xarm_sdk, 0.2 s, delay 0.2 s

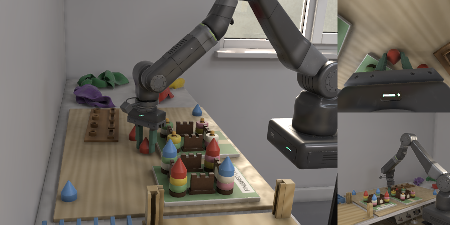R 637 38 851, 0 0 -100, 71 -70 0, 37. Base. Camera 796 1190 1339, -18 -93 -31, -98 18 4
arm.set_servo_cartesian([636.8, 37.8, 851.4, -179.8, 0.2, 45.3])
arm.set_gripper_position(287)
base.move(0.0, 0.0, 0.0)

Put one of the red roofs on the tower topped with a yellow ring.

arm.set_servo_cartesian([616.0, 42.8, 914.5, -179.8, 0.1, 45.3])
arm.set_gripper_position(279)
